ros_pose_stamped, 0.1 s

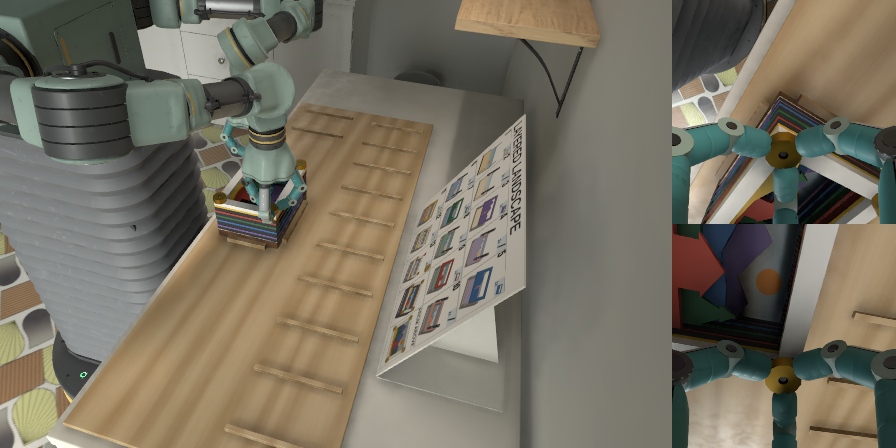R 482 -97 916, 0 -1 -100, 94 -34 0, 19, tips 0 -18 132, 15 7 132, -15 9 132. L 379 58 916, 0 0 -100, 46 89 0, 19, tips 0 18 132, 15 -10 132, -16 -8 132. Base. Camera 770 -735 1499, -19 73 -66, 96 28 3
right_pose: {position: {x: 0.4818, y: -0.0967, z: 0.9158}, orientation: {x: 0.817, y: 0.576, z: -0.003, w: 0.003}}
right_gripper: {position: 0.0194}
right_thumb: {thumb_x: 0.0000, thumb_y: -0.0183, thumb_z: 0.1320}
right_index: {index_x: 0.0149, index_y: 0.0073, index_z: 0.1323}
right_middle: {middle_x: -0.0155, middle_y: 0.0095, middle_z: 0.1322}
left_pose: {position: {x: 0.3785, y: 0.0576, z: 0.9157}, orientation: {x: 0.238, y: 0.971, z: 0.001, w: 0.000}}
left_gripper: {position: 0.0193}
left_thumb: {thumb_x: 0.0000, thumb_y: 0.0176, thumb_z: 0.1317}
left_index: {index_x: 0.0151, index_y: -0.0095, index_z: 0.1320}
left_middle: {middle_x: -0.0158, middle_y: -0.0075, middle_z: 0.1321}
base: {forward: 0.0000, left: 0.0000, turn_left: 0.000}

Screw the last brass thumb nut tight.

right_pose: {position: {x: 0.4816, y: -0.0970, z: 0.9159}, orientation: {x: 0.969, y: 0.245, z: 0.001, w: 0.002}}
right_gripper: {position: 0.0046}
right_thumb: {thumb_x: 0.0000, thumb_y: -0.0124, thumb_z: 0.1291}
right_index: {index_x: 0.0063, index_y: 0.0047, index_z: 0.1273}
right_middle: {middle_x: -0.0080, middle_y: 0.0039, middle_z: 0.1272}
left_pose: {position: {x: 0.3789, y: 0.0580, z: 0.9167}, orientation: {x: 0.570, y: 0.822, z: 0.000, w: 0.000}}
left_gripper: {position: 0.0046}
left_thumb: {thumb_x: 0.0000, thumb_y: 0.0128, thumb_z: 0.1287}
left_index: {index_x: 0.0077, index_y: -0.0045, index_z: 0.1276}
left_middle: {middle_x: -0.0073, middle_y: -0.0045, middle_z: 0.1276}
